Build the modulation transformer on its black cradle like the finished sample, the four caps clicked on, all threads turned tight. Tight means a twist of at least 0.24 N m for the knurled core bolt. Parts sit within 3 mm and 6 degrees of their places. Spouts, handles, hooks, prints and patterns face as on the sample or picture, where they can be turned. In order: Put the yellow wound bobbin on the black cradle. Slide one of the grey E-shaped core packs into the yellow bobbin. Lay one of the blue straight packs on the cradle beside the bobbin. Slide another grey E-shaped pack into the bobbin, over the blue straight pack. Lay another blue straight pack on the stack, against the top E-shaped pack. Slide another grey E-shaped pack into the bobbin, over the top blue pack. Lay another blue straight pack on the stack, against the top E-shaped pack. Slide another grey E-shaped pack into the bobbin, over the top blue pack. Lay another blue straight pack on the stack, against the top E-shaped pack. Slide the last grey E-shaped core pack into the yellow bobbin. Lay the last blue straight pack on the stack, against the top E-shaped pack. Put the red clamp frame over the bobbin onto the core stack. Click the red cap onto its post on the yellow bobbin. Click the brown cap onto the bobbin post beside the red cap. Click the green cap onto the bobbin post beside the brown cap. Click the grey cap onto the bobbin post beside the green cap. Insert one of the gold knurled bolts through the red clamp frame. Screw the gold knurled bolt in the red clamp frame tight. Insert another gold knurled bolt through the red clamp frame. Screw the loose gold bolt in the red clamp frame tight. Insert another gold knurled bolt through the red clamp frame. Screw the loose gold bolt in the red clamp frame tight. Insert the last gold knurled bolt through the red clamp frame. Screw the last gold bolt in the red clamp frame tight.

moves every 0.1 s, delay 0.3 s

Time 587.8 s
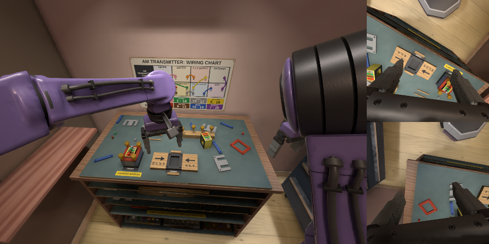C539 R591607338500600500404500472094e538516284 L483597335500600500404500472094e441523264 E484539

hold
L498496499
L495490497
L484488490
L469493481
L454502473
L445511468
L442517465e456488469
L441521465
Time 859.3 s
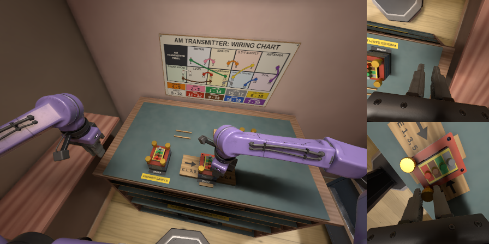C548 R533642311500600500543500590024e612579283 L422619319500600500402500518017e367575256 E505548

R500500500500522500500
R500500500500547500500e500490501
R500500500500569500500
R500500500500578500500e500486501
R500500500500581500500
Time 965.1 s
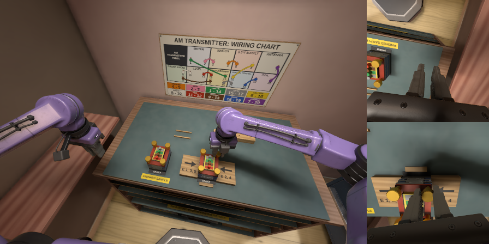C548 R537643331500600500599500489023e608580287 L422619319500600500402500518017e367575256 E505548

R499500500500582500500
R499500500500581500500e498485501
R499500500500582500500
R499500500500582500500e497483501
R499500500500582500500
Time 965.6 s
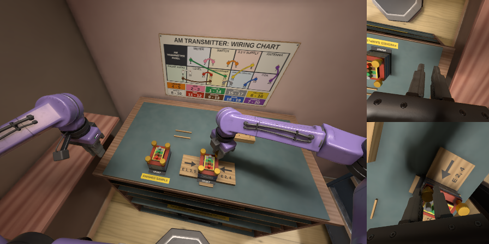C548 R537643331500600500533500406023e607574287 L422619319500600500402500518017e367575256 E505548

R499500500500582500500e494482502
R499500500500582501500
R499500500500582501500e494483501
R499500501500582501500
R499500501500582501500e492481501
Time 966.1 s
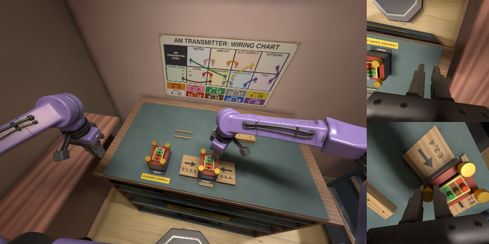C548 R537643331500600501429501429023e606567288 L422619319500600500402500518017e367575256 E505548

R499500501500582501500
R500500501500582501500e491480500
R500500501500582501500
R500500501500582501500e489479499
R500500501500569501500
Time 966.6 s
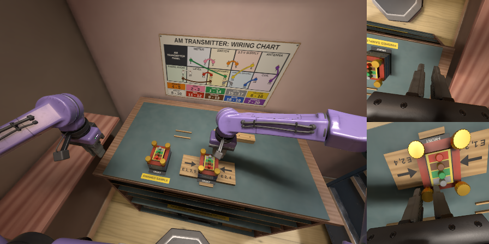C548 R537643331501600500406500533023e603559289 L422619319500600500402500518017e367575257 E505548

R500500500500545500500
hold
hold
R500500500500501500500
hold
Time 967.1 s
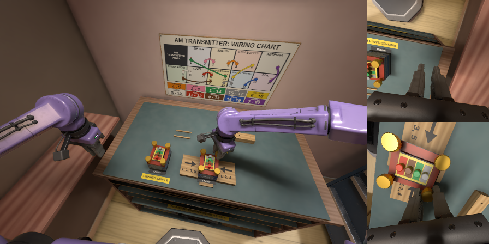C548 R537643331500600500469500595023e598550288 L422619319500600500402500518017e367575256 E505548

R500500500500500500510
R500500500500500500507
hold
hold
R500500500500495500500
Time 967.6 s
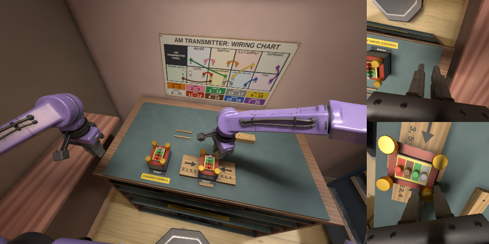C548 R537643331500600500472500596033e598549288 L422619319500600500402500518017e367575256 E505548

R500500500500475500500e508511500
R500500500500450500500
R501500500500431500500e514523500
R501500500500422500500
R500500500500420500500e512524500
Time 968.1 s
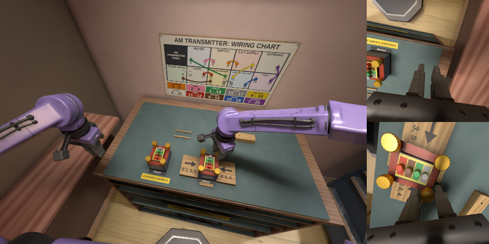C548 R537643331500600500467500594030e598550288 L422619319500600500402500518017e367575256 E505548

R500500500500419500500
R500500500500418500500e509524500
R501500500500418500500
R500501500500418500500e506522500
R500500500500419500500e505521500
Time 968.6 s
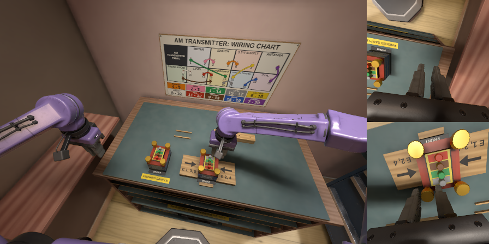C548 R537643331500600500401500511030e603559288 L422620319500600500402500518017e367575256 E505548

R500500500500419500500
R500500500500419500500e505520499
R500500500500418500500
R500500500500418500500e505520498
R500500500500418500500
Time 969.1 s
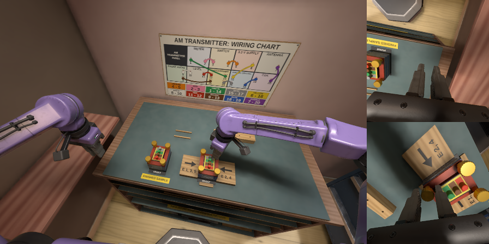C548 R537643331500600500447500415030e606567288 L422619319500600500402500518017e367575256 E505548

R500500500500418500500e504519499
R500500500501419500500
R500500500501419500500e502518498
R500501500500419500500
R500500500500418500500e501519498
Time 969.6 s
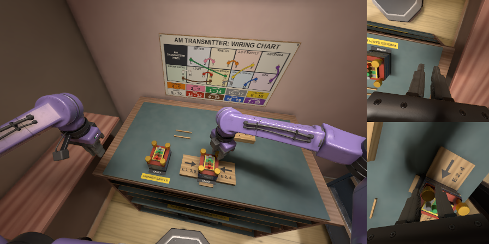C548 R537643331500600500554500416030e607574287 L422619319500600500402500518017e367575256 E505548

R501500500500418500500
R500500500500418500500e502517497
R501500500500418500500e500517498
R500500499500423500470
R500500499500443500500
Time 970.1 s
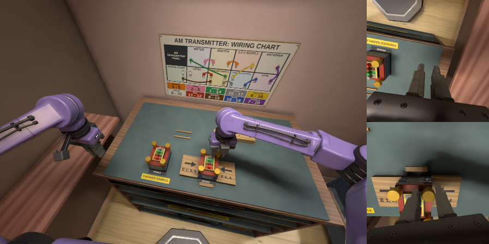C548 R537643331500600500599500511030e608581287 L422620319500600500402500518017e367575256 E505548

hold
R500500500
R500500500500501500500
R500500500500524500500e499498501
R500500500500549500500
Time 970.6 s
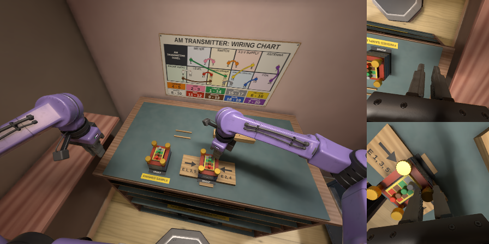C548 R537643331500600500559500581023e608586286 L422619319500600500402500518017e367575256 E505548

R500500500500569500500e501488501
R500500500500578500500
R500500500500581500500e502486500
R500500500500582500500
R500500500500582500500e500486501
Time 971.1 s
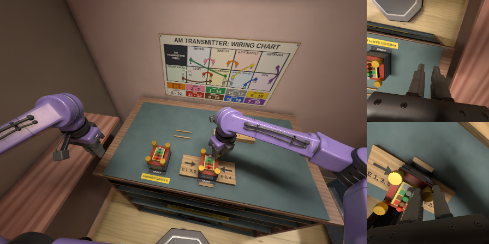C548 R537643331500600500585500552023e608584287 L422619319500600500402500518017e367575256 E505548

R500500500500582500500
R499500500500582500500e498485502
R499500500500582500500
R499500500500582500500e497485502
R499500500500581500500
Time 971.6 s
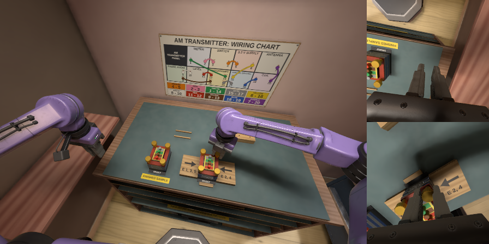C548 R537643331500600500578500438023e608578287 L422619319500600500402500518017e367575256 E505548

R499500500500581500500e497483501
R499500500500581500500
R499500500500582500500e494481502
R499500500500582500500e494482502
R499500500500582500500
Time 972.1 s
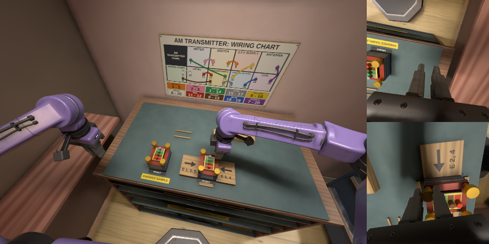C548 R537643331500600500489500401023e607571288 L422620319500600500402500518017e367575256 E505548

R499500500500582500500e494482501
R499500500500582500500
R500500500500582501500e491481501
R500500500500582501500
R500500500500582501500e490479500
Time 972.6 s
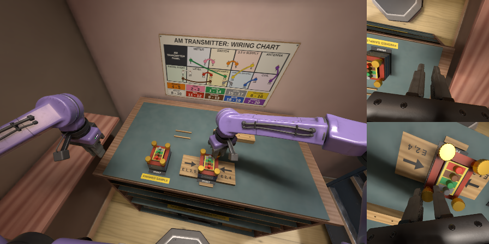C548 R537643331500600501403501477023e604563288 L422620319500600500402500518017e367575256 E505548

R500500500500582501500e489479500
R500500500500578501500
R500500500500557501500e491486500
R500500500500533500500
hold
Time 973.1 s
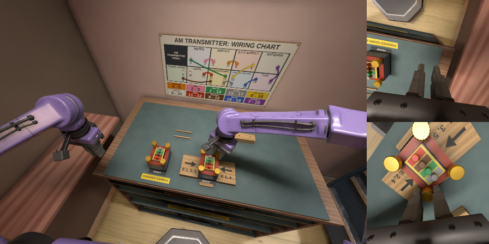C548 R537643331501600500437500578023e601554288 L422619319500600500402500518017e367575256 E505548

hold
hold
hold
R500500500500500500510
R500500500500500500507
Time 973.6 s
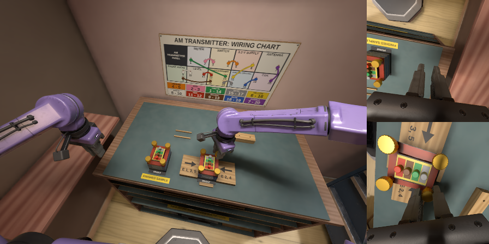C548 R537643331500600500472500596023e598550288 L422619319500600500402500518017e367575256 E505548

hold
hold
R500500500500487500500
R500500500500465500500e507511500
R500500500500444500500
R500500500500431500500e512522500
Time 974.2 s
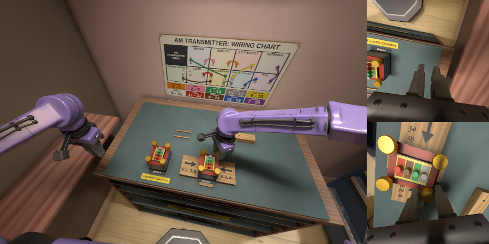C548 R537643331500600500472500596030e598550288 L422619319500600500402500518017e367575256 E505548

R501500500500426500500
R501500500500425500500e511523500
R500500500500425500500
R500500500500425500500e508521500
R500500500500425500500
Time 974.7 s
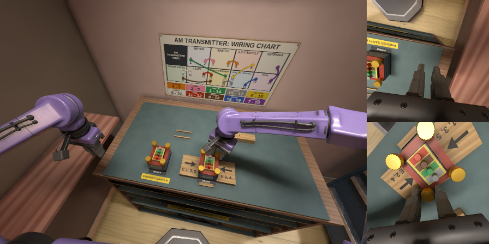C548 R537643331500600500418500557030e602556288 L422619319500600500402500518017e367575256 E505548

R500500500500425500500e507521499
R500500500500424500500
R500500500500424500500e504520500
R500500500500424500500
R500500500500425500500e504517499
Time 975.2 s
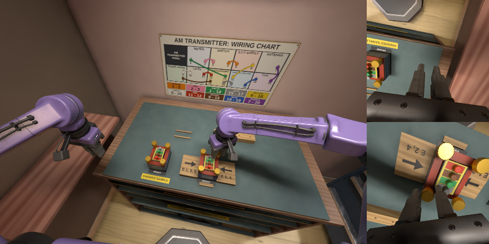C548 R537643331500600500409500459030e605564288 L422619319500600500402500518017e367575256 E505548

R501500500500425500500e505518498
R501500500500425500500
R500500500501425500500e503519499
R500500500501425500500
R499500500500425500500e501518499
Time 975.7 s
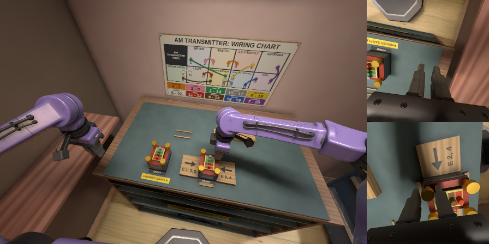C548 R537643331500600500490500401030e607571288 L422619319500600500402500518017e367575256 E505548

R500500500500424500500
R500500500500424500500
R500501500500424500500e500515499
R500500500500425500500
R500500500500425500500e502518497
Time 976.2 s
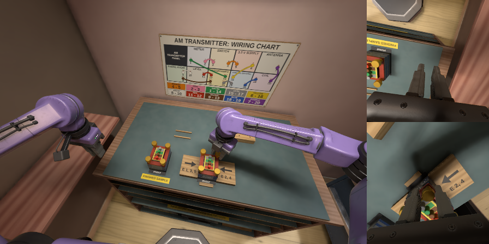C548 R537643331500600500573500432030e608578287 L422620319500600500402500518017e367575256 E505548

R500500500500425500500
R500501499500425500500e501517497
R501500500500437500470
R500500500500459500500
R500500499500480500500
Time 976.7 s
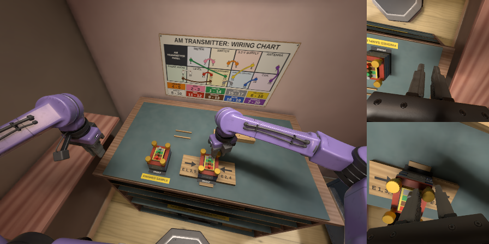C548 R537643331500600500592500538030e608583287 L422619319500600500402500518017e367575256 E505548

hold
R500500500500512500500
R500500500500537500500e500494501
R500500500500561500500
R500500500500575501500e501486501
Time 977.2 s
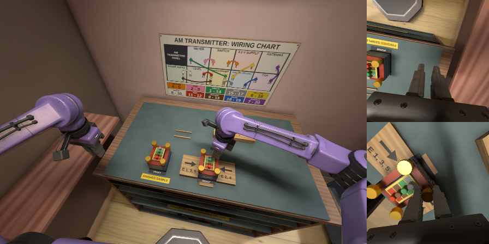C548 R537643331500600500557500582023e608586286 L422619319500600500402500518017e367575256 E505548

R500500499500580500500e501486501
R500500499500581500500
R500500499500582500500e500486501
R500500499500582500500
R499500499500582500500e499485502
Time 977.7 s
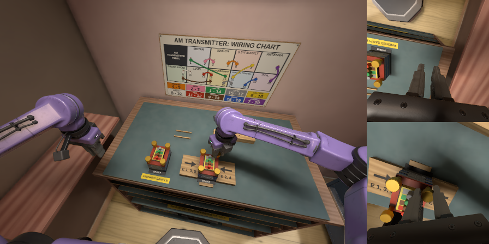C548 R537643331500600500594500534023e608582287 L422619319500600500402500518017e367575256 E505548

R499500499500582500500
R499500499500581500500e497483502
R499500500500582500500e497483502
R499500500500581500500
R499500500500582500500e497483501
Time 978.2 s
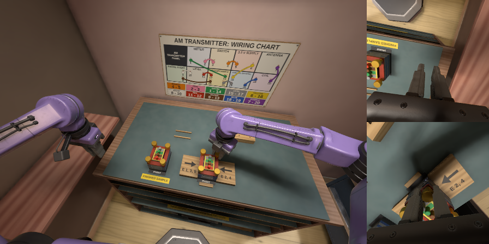C548 R537643331500600500563500423023e608576287 L422620319500600500402500518017e367575256 E505548

R499500500500582500500
R499500500500582500500e494482502
R499500500500582500500
R499500500500582500500e493482502
R499500501500582500500
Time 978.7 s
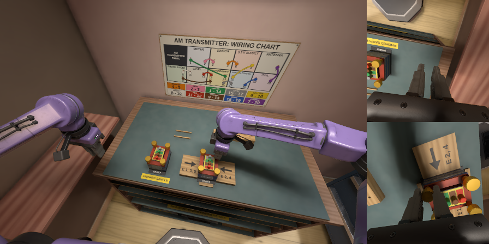C548 R537643331500600500469500405023e606569288 L422619319500600500402500518017e367575256 E505548

R499500501500582500500e493482501
R500500501500582500500
R500500501500582500500e491479500
R500500501500582501500e490479500
R500500501500582501500
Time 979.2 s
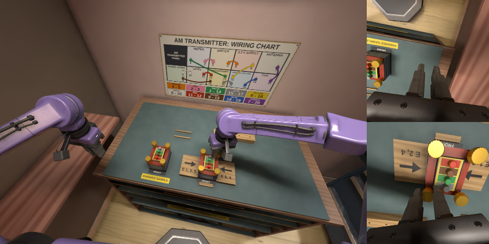C548 R537643331500600500400500498023e604561288 L422619319500600500402500518017e367575256 E505548

R500500501500568500500e489481500
R500500501500545500500
R500500500500522500500
R500500500
hold
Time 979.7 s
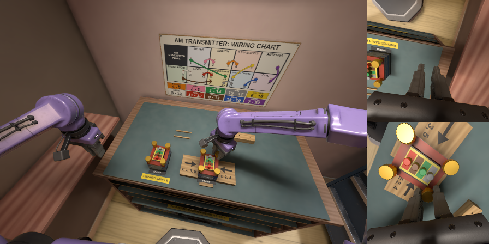C548 R537643331500600500452500588023e599552289 L422619319500600500402500518017e367575256 E505548

hold
R500500500500502500510
R500500500500501500507
R500500500500501500500
hold
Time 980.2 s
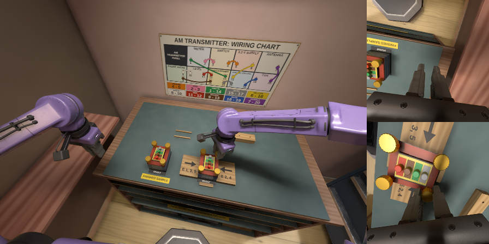C548 R537643331500600500469500595023e599551288 L422619319500600500402500518017e367575256 E505548

hold
hold
R500492500
R502484500500498500500
R509476499500490500500
R516475497500479500512e521498484
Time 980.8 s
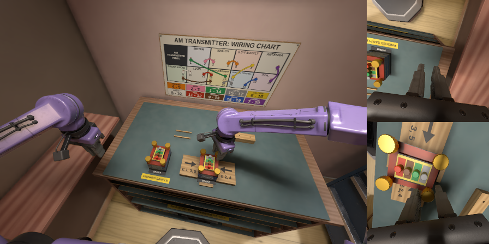C548 R537643331500600500470500596030e599551288 L422619319500600500402500518017e367575256 E505548

R521477496500463500500e526506483
R522481495500448500508e527512484
R522484496500438500500e525513484
R521485497500434500508e523515485
R520485497500433500500e520515486
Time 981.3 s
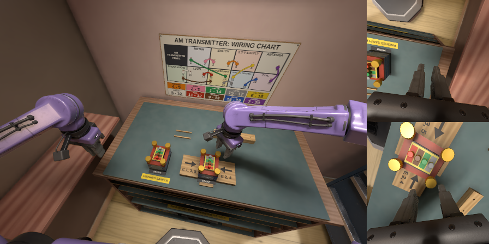C548 R542635330500600500447500585051e604549284 L422619319500600500402500518017e367575256 E505548

R519484497500432499508e520516486
R520485496500432499500e518515486
R520485496500432499508e517514486
R520485496499432499500e515512486
R520485497500432500508e514513486
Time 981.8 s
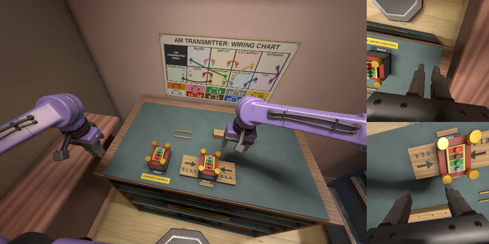C548 R550628329500600501401500511067e613555278 L422619319500600500402500518017e367575256 E505548

R520485497500432500500e513512486
R520485497500432500511e513513486
R520485496500433499500e511511487
R519485496500435499500e510511488
R516488497500446499500
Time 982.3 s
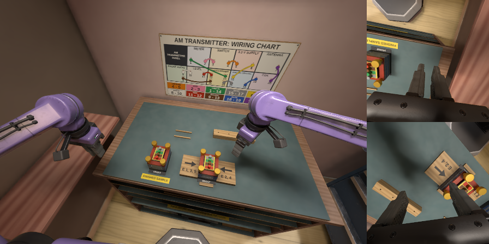C548 R558622327499600500432500427094e620560272 L422619319500600500402500518017e367575256 E505548

R512491498500458500500
R507495499500475500500
hold
R501499500
hold
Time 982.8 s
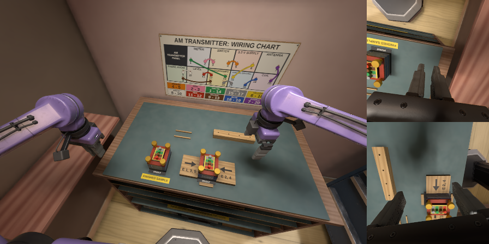C548 R564617326500600500503500400094e623565267 L422619319500600500402500518017e367575256 E505548

hold
hold
hold
hold
hold
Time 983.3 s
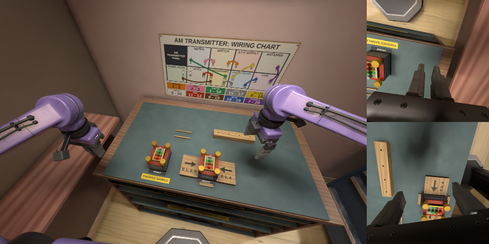C548 R565617326500600500509500400094e624565266 L422620319500600500402500518017e367575256 E505548

hold
hold
hold
hold
hold
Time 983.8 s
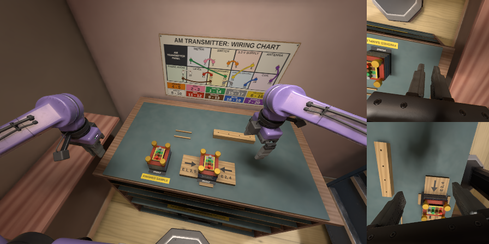C548 R565617326500600500509500400094e624565266 L422619319500600500402500518017e367575256 E505548

done
